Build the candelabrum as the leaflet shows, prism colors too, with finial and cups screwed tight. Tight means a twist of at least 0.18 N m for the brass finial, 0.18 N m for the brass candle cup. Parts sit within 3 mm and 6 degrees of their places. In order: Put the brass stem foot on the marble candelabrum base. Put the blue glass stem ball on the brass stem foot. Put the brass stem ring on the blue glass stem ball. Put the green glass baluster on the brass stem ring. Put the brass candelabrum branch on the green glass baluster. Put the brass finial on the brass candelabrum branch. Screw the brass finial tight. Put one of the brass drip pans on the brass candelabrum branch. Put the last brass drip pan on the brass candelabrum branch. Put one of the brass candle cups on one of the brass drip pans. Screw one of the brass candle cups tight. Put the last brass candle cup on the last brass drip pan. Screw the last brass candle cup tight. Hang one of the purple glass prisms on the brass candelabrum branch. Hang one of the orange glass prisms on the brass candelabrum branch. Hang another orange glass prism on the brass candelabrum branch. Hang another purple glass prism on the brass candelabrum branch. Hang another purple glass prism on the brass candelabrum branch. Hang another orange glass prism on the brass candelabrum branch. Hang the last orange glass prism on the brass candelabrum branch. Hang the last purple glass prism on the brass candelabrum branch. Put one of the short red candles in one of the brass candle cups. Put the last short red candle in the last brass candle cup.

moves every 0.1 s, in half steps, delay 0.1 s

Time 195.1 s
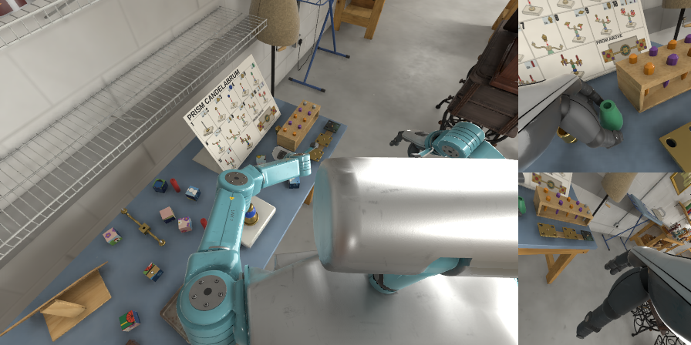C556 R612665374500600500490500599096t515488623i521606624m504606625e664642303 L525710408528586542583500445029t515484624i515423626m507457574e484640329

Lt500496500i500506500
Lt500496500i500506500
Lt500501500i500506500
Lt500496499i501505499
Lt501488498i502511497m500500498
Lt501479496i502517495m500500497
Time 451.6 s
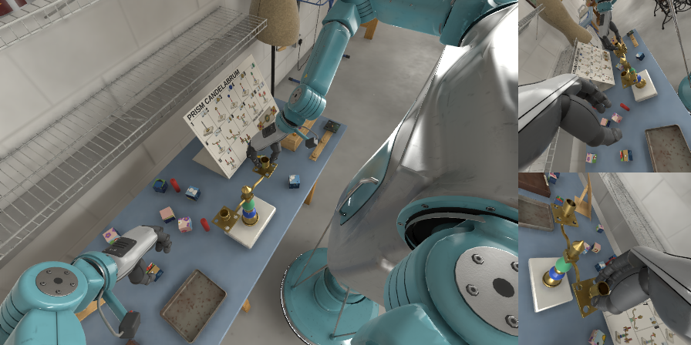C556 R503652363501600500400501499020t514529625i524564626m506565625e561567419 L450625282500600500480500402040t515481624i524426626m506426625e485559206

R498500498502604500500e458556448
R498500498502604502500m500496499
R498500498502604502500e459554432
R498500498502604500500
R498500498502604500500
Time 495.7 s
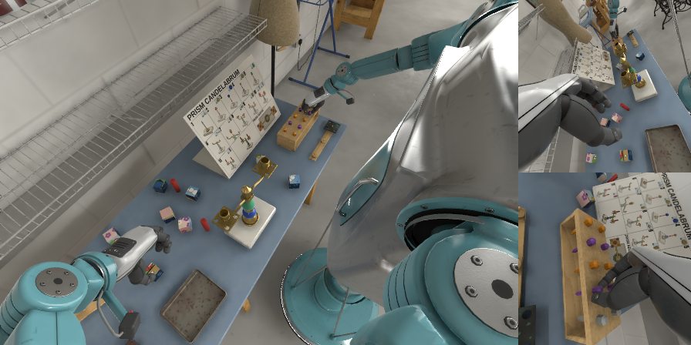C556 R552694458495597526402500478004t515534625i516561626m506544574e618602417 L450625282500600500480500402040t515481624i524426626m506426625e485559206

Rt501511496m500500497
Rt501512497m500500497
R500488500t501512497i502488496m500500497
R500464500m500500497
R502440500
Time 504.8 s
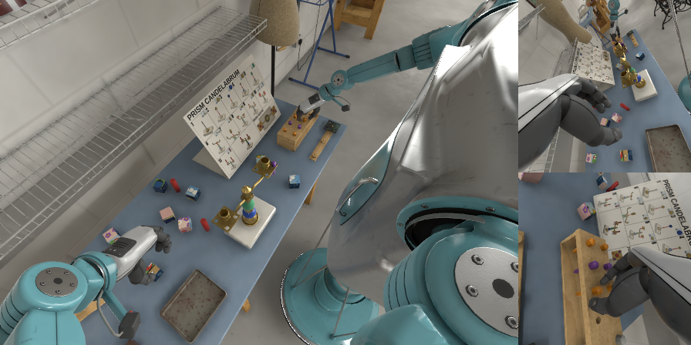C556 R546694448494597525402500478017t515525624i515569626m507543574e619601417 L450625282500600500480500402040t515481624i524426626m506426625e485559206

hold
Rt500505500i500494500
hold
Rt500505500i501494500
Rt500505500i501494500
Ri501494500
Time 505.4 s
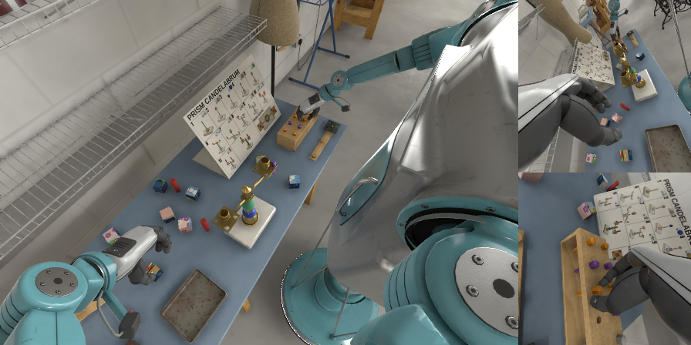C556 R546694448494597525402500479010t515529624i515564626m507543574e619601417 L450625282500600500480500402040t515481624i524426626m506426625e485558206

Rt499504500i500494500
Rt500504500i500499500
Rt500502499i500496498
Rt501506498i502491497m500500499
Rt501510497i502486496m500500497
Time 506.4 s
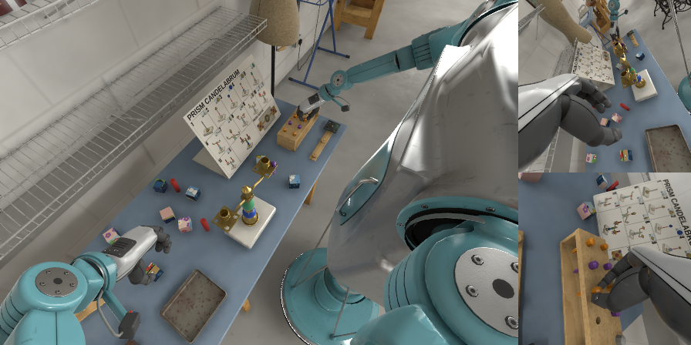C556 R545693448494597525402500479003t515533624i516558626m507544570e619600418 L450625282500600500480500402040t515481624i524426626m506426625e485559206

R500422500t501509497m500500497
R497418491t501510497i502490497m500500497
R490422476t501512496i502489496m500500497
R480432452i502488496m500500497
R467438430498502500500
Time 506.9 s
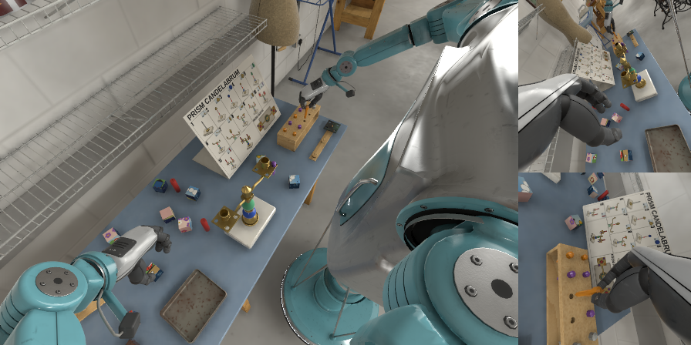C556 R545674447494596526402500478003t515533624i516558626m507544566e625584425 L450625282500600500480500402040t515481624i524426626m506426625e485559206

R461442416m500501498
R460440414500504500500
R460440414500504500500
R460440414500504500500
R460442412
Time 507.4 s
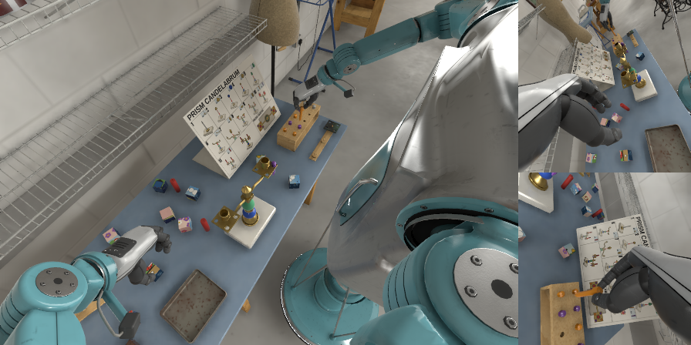C556 R536658426495597526402500481004t515533624i516558626m507545563e627583425 L450625282500600500480500402040t515481624i524426626m506426625e485559206

R460440412500502500500
R460440412500502500500
R460442414500502500500
R460444412500504500500
R460446410
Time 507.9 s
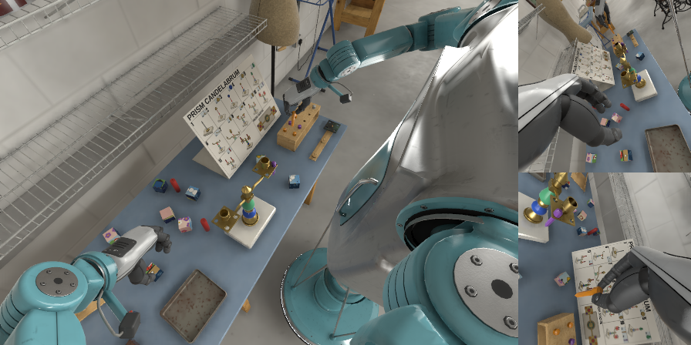C556 R525642403496596526401500483004t515533624i516558626m507545563e618592423 L450625282500600500480500402040t515481624i524426626m506426625e485559206

R458448410500502500500
R459450408500502500500
R457458406500502500500t503512497
R456466403
R456480401500502498500e392522441
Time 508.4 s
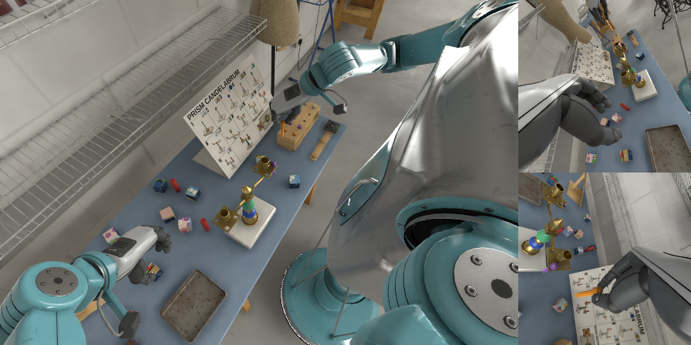C556 R515629379496596526401500485004t515533624i516558626m507545563e593605415 L450625282500600500480500402040t515481624i524426626m506426625e485559206

R458496404
R465514421500502500500
R478530450
R490530476
R497516491
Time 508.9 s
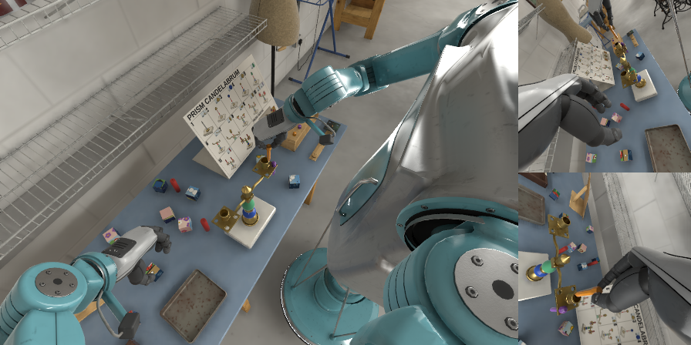C556 R505630357497596526401501487004t515533624i516558626m507545563e573610400 L450625282500600500480500402040t515481624i524426626m506426625e485559206

hold
R500500500
hold
R500504502
R500520502496500499500
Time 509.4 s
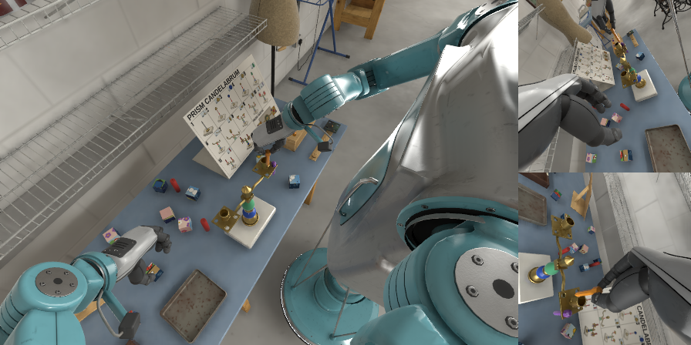C556 R505632356497596526401500487004t515533624i516558626m507545563e574611399 L450625282500600500480500402040t515481624i524426626m506426625e485559206

R498540502
R498548502496500501500
R498546502496500501500
R500544500
R500544500
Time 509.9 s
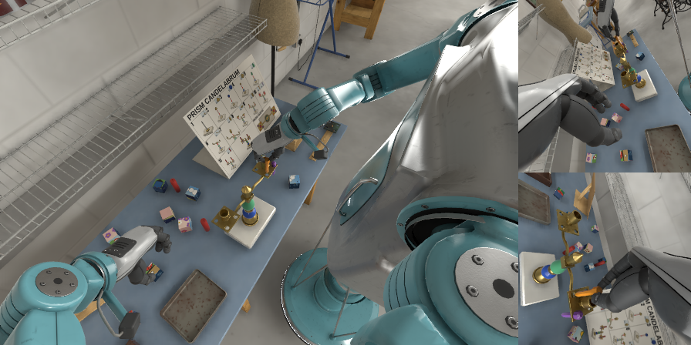C556 R505642356497597523401500487004t515533624i516558626m507545563e578613399 L450625282500600500480500402040t515481624i524426626m506426625e485559206

R502548500
R500550500
R500548500e511508498
R500540500e508504499
R500524500
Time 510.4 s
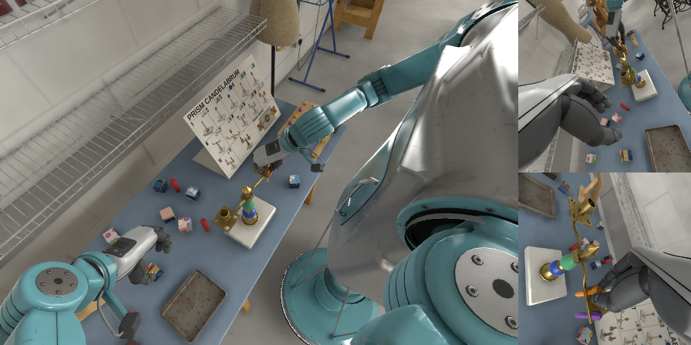C556 R505654356497597523401500487004t515533624i516558626m507545563e583616398 L450625282500600500480500402040t515481624i524426626m506426625e485559206

hold
hold
hold
Rt502509497i502491497
Rt500503499i500497499
R500498500t500499500i500501500
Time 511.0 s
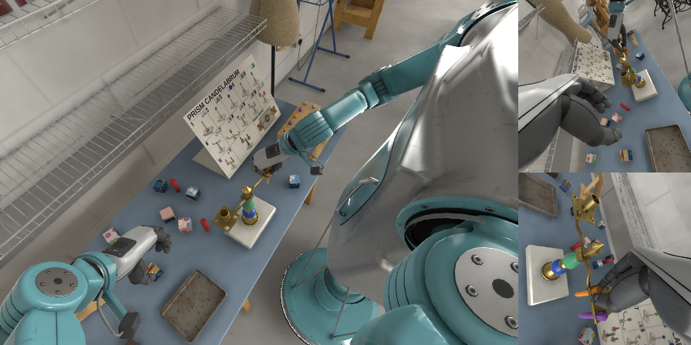C556 R505656356497597523401500487004t515533624i516558626m507545563e584616398 L450625282500600500480500402040t515481624i524426626m506426625e485559206

Rt500499500
Rt500498500i500502500
Rt500498500i499502500
Rt500494500i499507500m500500502
Rt500493500i499509500m500500504
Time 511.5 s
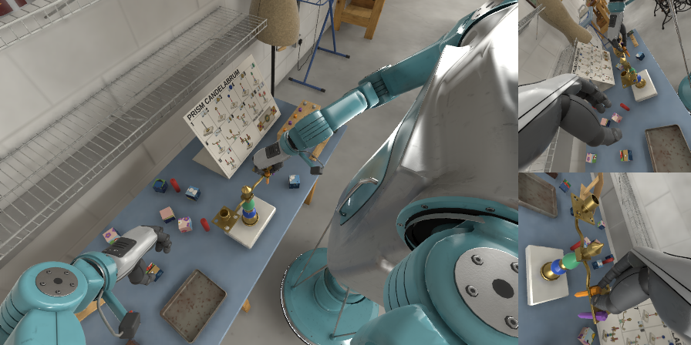C556 R505656356497597523401500487008t515530624i515561626m507545563e583616398 L450625282500600500480500402040t515481624i524426626m506426625e485559206

Rt500495500m500500505
Rm500499507
hold
Rm499500503
Rm499500502
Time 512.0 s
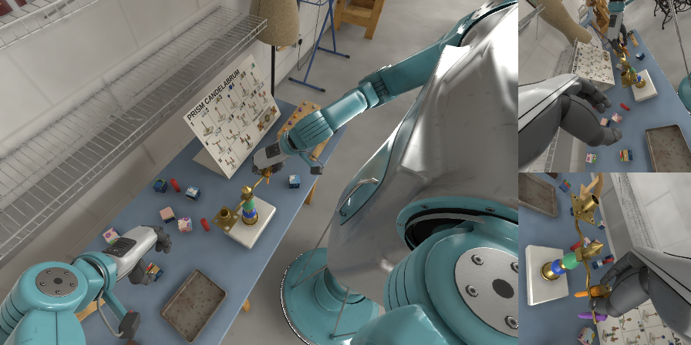C556 R505656356497597523401500487018t515524624i515570626m506544571e583616398 L450625282500600500480500402040t515481624i524426626m506426625e485559206

Rm500500502
R500496500m500500502
R503474496m500500502
R504450499
R513442531500504500500
R525450569502508498500
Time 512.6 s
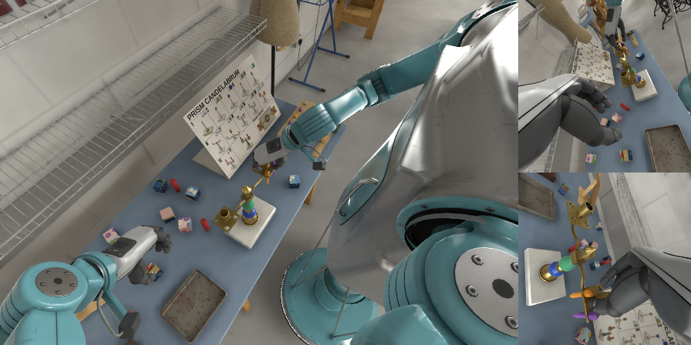C556 R505649356497597523401500487018t515524624i515570626m506544574e582616399 L450625282500600500480500402040t515481624i524426626m506426625e485559206

R535466595502510498500
R537482604500510500500
R537492608500512500500e569458558
R535496607502514500500e568454554
R535498607502514500500
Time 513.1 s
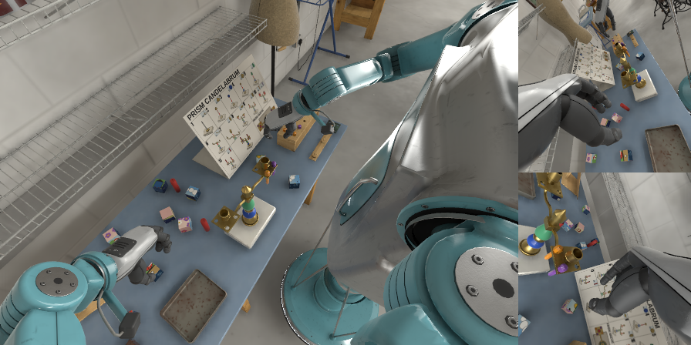C556 R514643382499597524400500497018t515524624i515570626m506544574e595607413 L450625282500600500480500402040t515481624i524426626m506426625e485559206

R537500606500514500500
R537502608500512498500
R537506608502512498500
R535514605502514500500
R535524603500514500500
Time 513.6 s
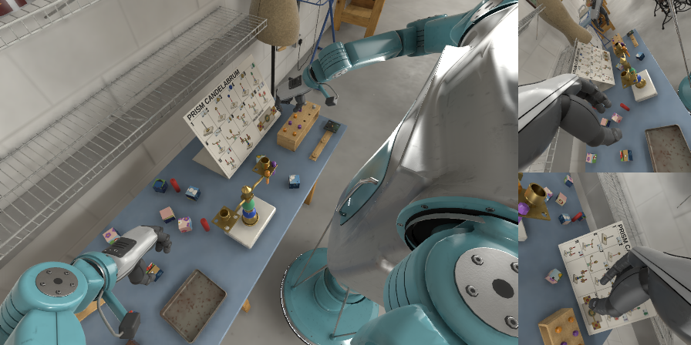C556 R523643410502597525400500509018t515524624i515570626m506544574e613595423 L450625282500600500480500402040t515481624i524426626m506426625e485559206

R533534603500514500500
R534544599502512500500
R531556591502512500500
R529568582502512500500
R526580573502512500500
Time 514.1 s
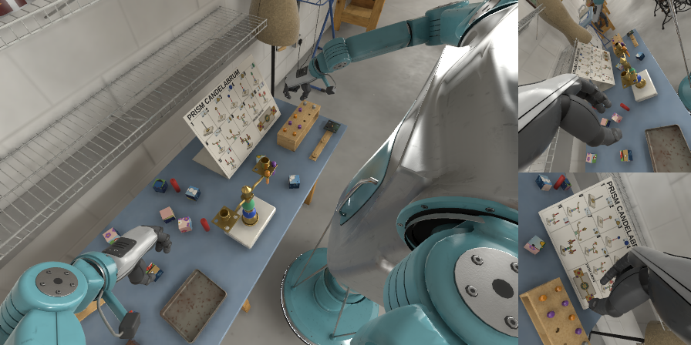C556 R532655436505597525402500520018t515524624i515570626m506544574e623588424 L450625282500600500480500402040t515481624i524426626m506426625e485559206

R523586567502510500500
R520590560502510500500
R517588554500512500500
R512574535
R505556517
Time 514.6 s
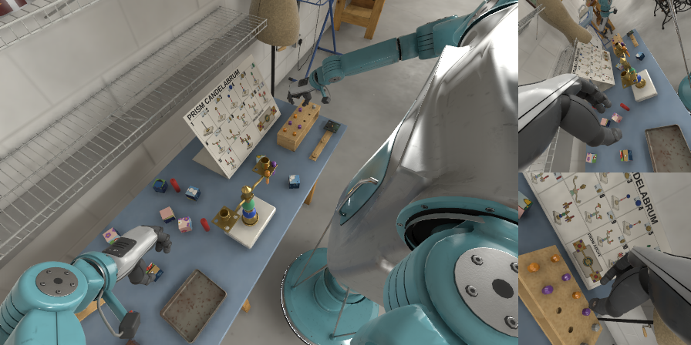C556 R537677452508597524405500530018t515524624i515570626m506544574e620595421 L450625282500600500480500402040t515481624i524426626m506426625e485559206

R501532504502500500500
hold
hold
hold
R494522501e482508497
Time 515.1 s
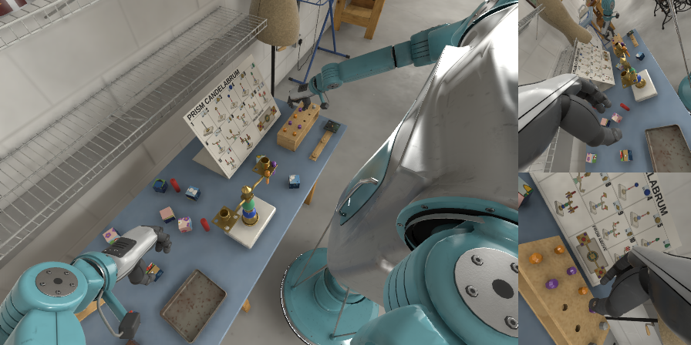C556 R538683453508597525405500530018t515524624i515570626m506544574e617599419 L450625282500600500480500402040t515481624i524426626m506426625e485559206

R488546500
R489552502
R495546505
R499526504
R500510502
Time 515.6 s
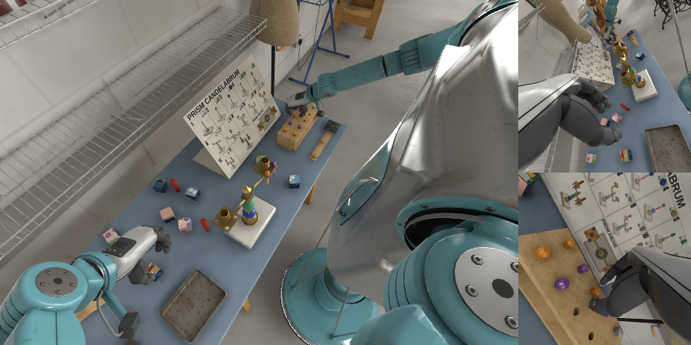C556 R536693454508597525405500530018t515524624i515570626m506544574e611604416 L450625282500600500480500402040t515481624i524426626m506426625e485559206

hold
R500500500
hold
Rt500505500i500493500
hold
Rt500505500i500492499
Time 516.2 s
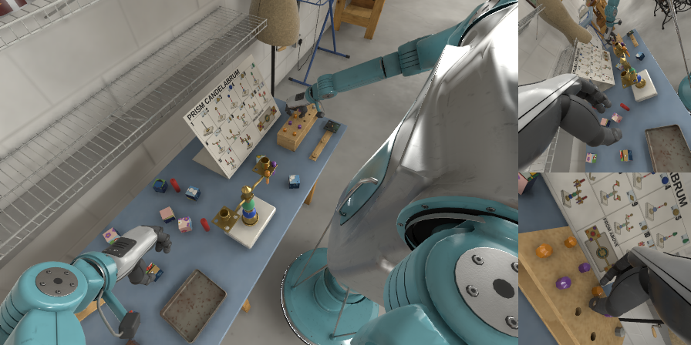C556 R536694454508597525405500530015t515526624i515567626m506544574e610605416 L450625282500600500480500402040t515481624i524426626m506426625e485559206

Rt500505500i501492499
Rt500504500i501493500
Rt500504500
Rt500505500i500501500
Rt500501500i500496499
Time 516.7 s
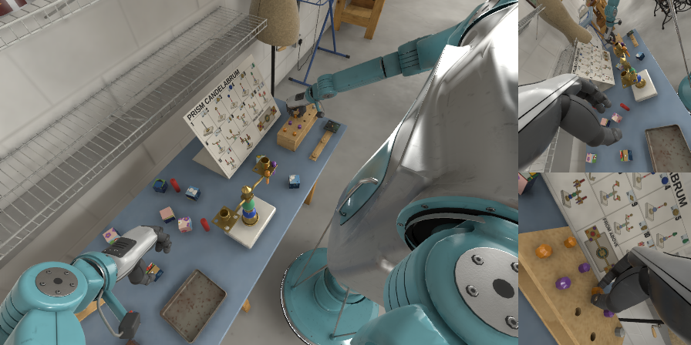C556 R536694454508597525405500530005t515532625i516559626m506544574e610605416 L450625282500600500480500402040t515481624i524426626m506426625e485559206

Rt500505498i501491497m500500499
Rt501509497i502486496m500500497
Rt501512496i502485495
Rm500500497
Ri502487495m500500497
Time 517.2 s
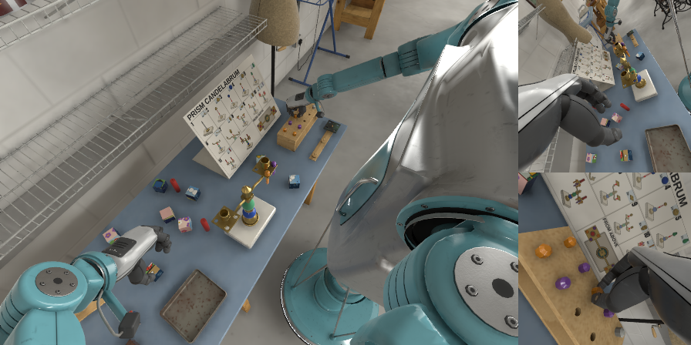C556 R536694454508597525405500530003t515533624i516557626m506544571e610605416 L450625282500600500480500402040t515481624i524426626m506426625e485559206

Rm500500497
R502486500m500500497
R502462500
R500438500m500500497
R500422500
R497418491500498500500
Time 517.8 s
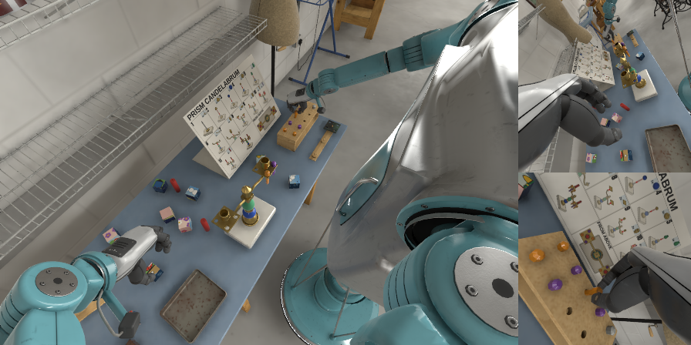C556 R536687454508597525405500530003t515533624i516557626m506544567e614601418 L450625282500600500480500402040t515481624i524426626m506426625e485559206

R490424476500494500500i502488496m500500497
R480434452500490500500
R470442428498486500500
R464448413498482500500
R463448408500480498500
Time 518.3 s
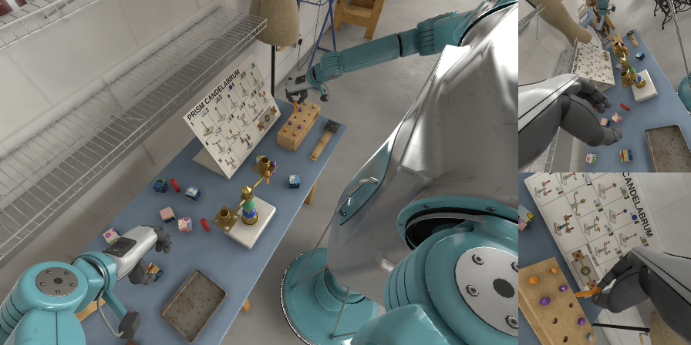C556 R532668445506597525403500524003t515533624i516557626m506544564e620593422 L450625282500600500480500402040t515481624i524426626m506426625e485559206

R461448406500480500500
R461450406500482500500e477504504
R463452407498482500500
R463450408498480500500
R463448408500480500500
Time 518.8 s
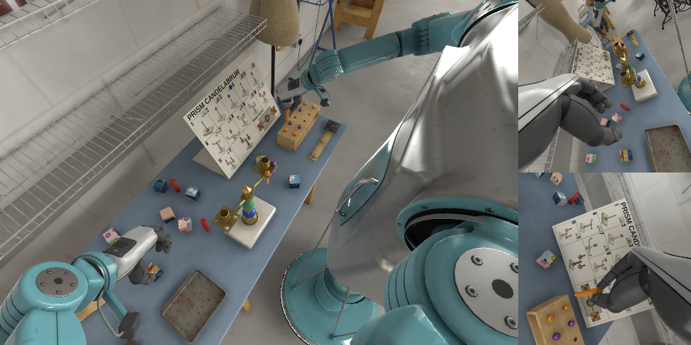C556 R523654420502596526400500507003t515533624i516557626m506544563e615594423 L450625282500600500480500402040t515481624i524426626m506426625e485559206

R461448406500480500500
R461450406500480500500
R461450408498482500500
R463450408498482500500
R463448408500480500500
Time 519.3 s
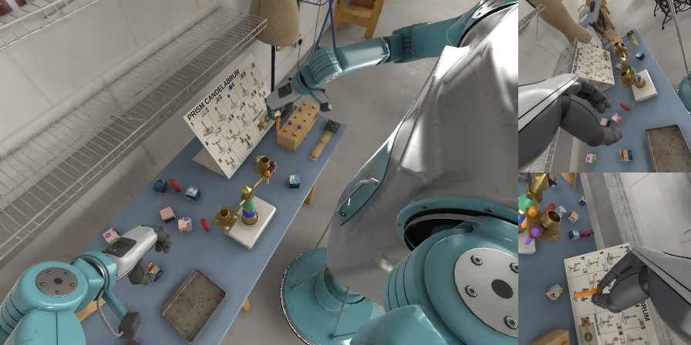C556 R513641396497596526401500489003t515533624i516557626m506544563e602599420 L450625282500600500480500402040t515481624i524426626m506426625e485559206

R463450408500480500500
R463454408500480498500e415502475
R468472424500484500500
R478502450498490500500
R490518474498496500500
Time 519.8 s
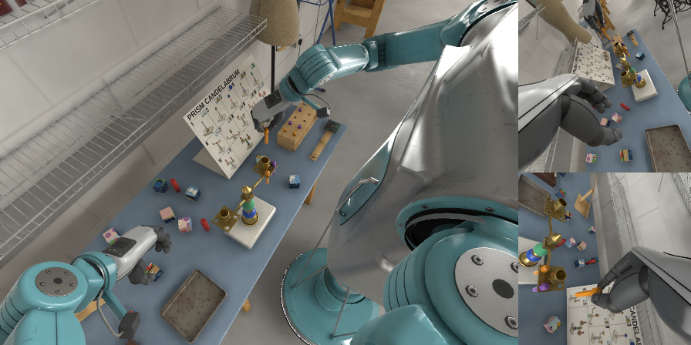C556 R503629372493596526404500472003t515533624i516557626m506544563e582601414 L450625282500600500480500402040t515481624i524426626m506426625e485559206

R498514489
hold
hold
hold
R498520500
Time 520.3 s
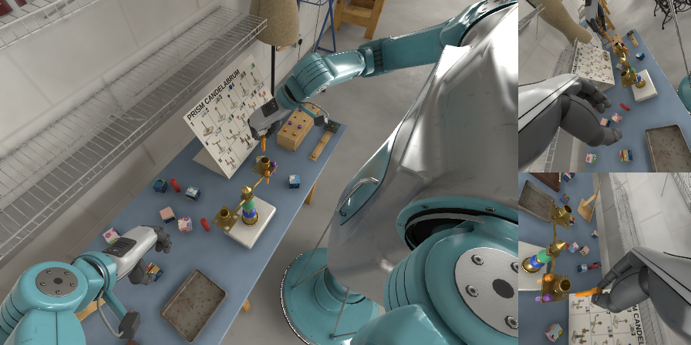C556 R502632369493597525404500471003t515533624i516557626m506544563e580603412 L450625282500600500480500402040t515481624i524426626m506426625e485559206

R496540499
R498548500
R498546500
R498544500
R500544500
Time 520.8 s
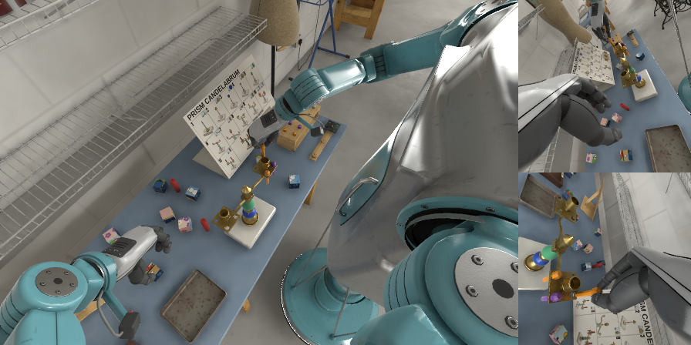C556 R501642369493597525404500471003t515533624i516557626m506544563e583606410 L450625282500600500480500402040t515481624i524426626m506426625e485559206

R500546500500498500500
R502550500
R500548500
R500540498
R500522500
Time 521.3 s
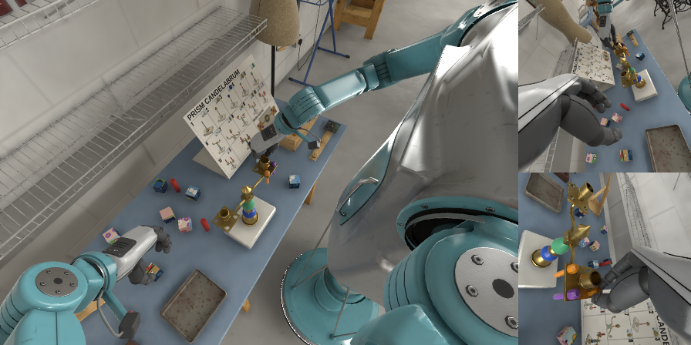C556 R501654369493597525405501470003t515533624i516557626m506544563e586610408 L450625282500600500480500402040t515481624i524426626m506426625e485559206

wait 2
R500500500
hold
Rt500506498i501494498
Rt499500500i500499500
Rt500499500i500501500
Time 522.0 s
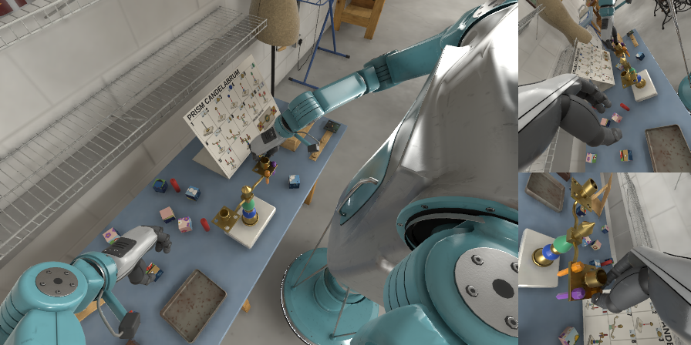C556 R501656369493597525405500470004t515532624i516557626m506544563e587611407 L450625282500600500480500402040t515481624i524426626m506426625e485559206

Rt500499500i500502500
Rt501498500i500502500
Rt500497500i499503500
Rt500492500i499510500m500500502
Rm500499507
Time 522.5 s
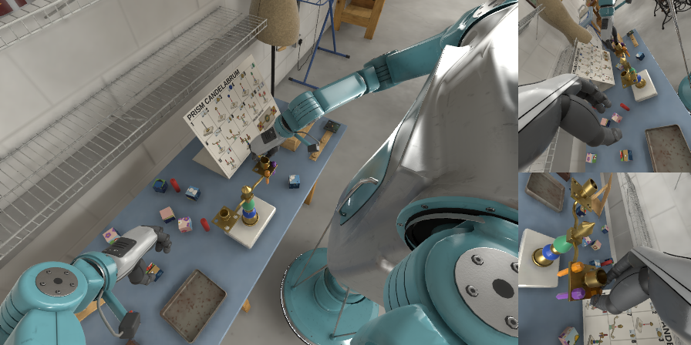C556 R501656369493597525405500470009t515529624i515561626m506544563e587611407 L450625282500600500480500402040t515481624i524426626m506426625e485559206

Rt500496500i500507499
Rm500500504
Rm500500502
Rm500500502
hold
Rm500500502
R502486498m500500502
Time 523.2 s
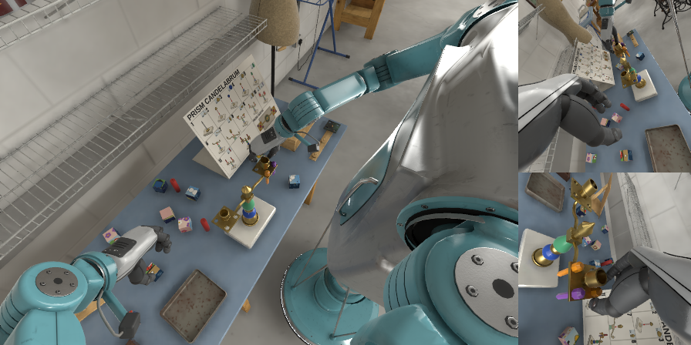C556 R501656369493597525405500470018t515524624i515570625m507543571e587610407 L450625282500600500480500402040t515481624i524426626m506426625e485559206

R505462497500502500500m500500502
R515462517498508500500m500500502
R531490558494516497500
R542516590492524497500e564476539
R546528601492526499500
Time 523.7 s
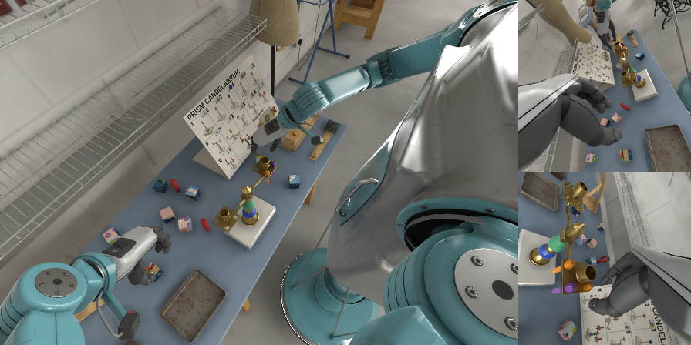C556 R505651374495597523403501476018t515524624i515570625m507543574e590608410 L450625282500600500480500402040t515481624i524426626m506426625e485559206

R545530603492526501500
R545532603492526499500
R545530603494526499500
R543530603494526501500
R543530603494526501500
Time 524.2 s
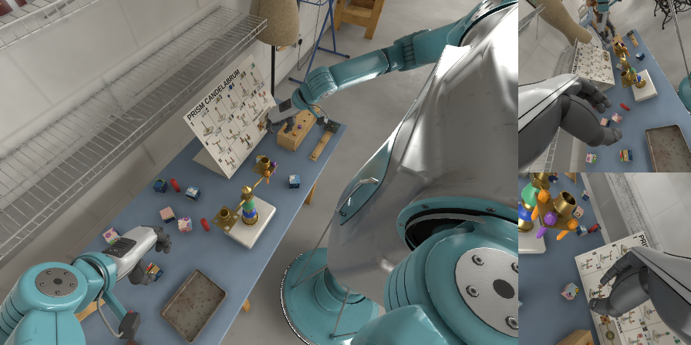C556 R517658400500599517400501499018t515524624i515570625m507543574e608601418 L450625282500600500480500402040t515481624i524426626m506426625e485559206

R546530601492526501500
R546530601494526501500
R545532603494526501500
R545530603493526503500
R545530603493526503500e517478509
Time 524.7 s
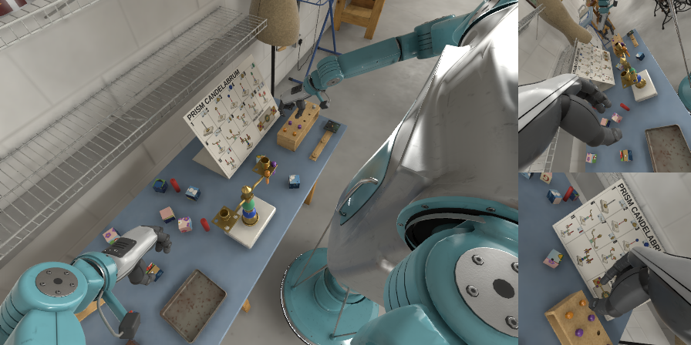C556 R528667427503599510403500523018t515524624i515570625m507543574e619595421 L450625282500600500480500402040t515481624i524426626m506426625e485559206

R546530601493526503500
R545530603493526503500
R546532599493526503500
R544534597495526503500
R535538579495522503500
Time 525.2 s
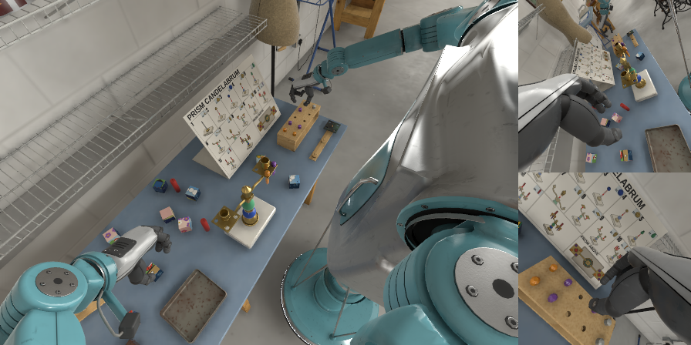C556 R540675454501600502411500545018t515524624i515570625m507543574e621591423 L450625282500600500480500402040t515481624i524426626m506426625e485559206

R522542550498512502500
R510534524
R505518509502502500500
hold
hold
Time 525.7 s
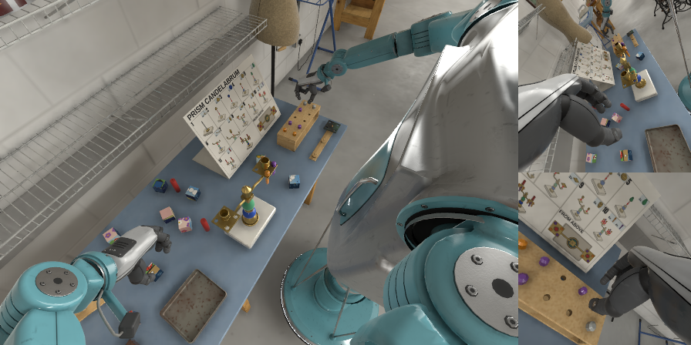C556 R545683466500600500416500554018t515524624i515570625m507543574e616594422 L450625282500600500480500402040t515481624i524426626m506426625e485559206

hold
hold
hold
R489522494
R481544491
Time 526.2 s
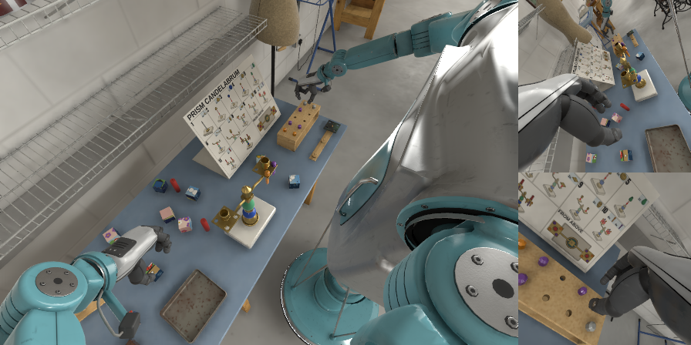C556 R545683466500600501416499554018t515524624i515570625m507543574e616594422 L450625282500600500480500402040t515481624i524426626m506426625e485559206

R481552491
R490546498
R498530500
hold
hold
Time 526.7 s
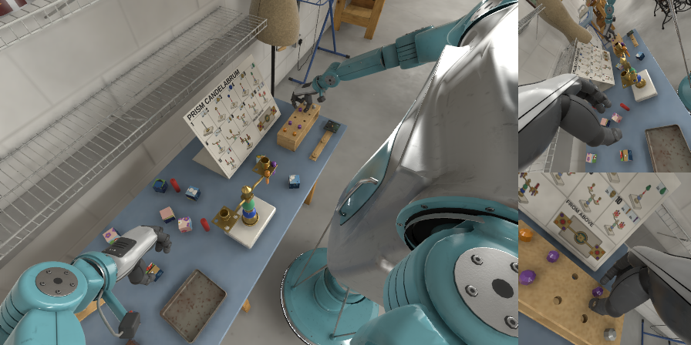C556 R542694464500600500416500554018t515524624i515570625m507543574e608601419 L450625282500600500480500402040t515481624i524426626m506426625e485559206

hold
Rt500505500i500496500
hold
Rt500505500
Rt500505500i500496500
Rt500504500i500496500
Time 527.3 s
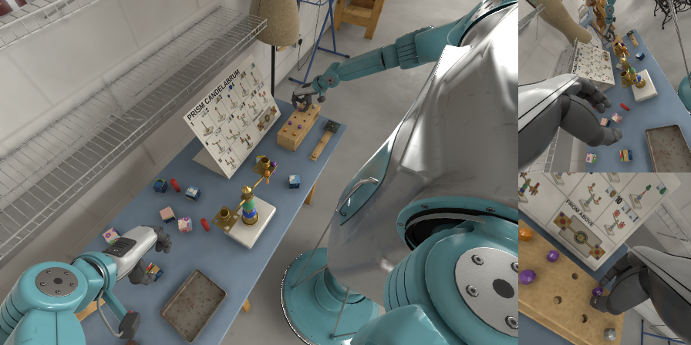C556 R542694464500600500416500554011t515529624i515566625m507543574e608601419 L450625282500600500480500402040t515481624i524426626m506426625e485559206

Rt500504500i500496500
Rt500504500i500496500
Rt500504500i500496500
Rt500499500i500496500
Rt500503499i500498499
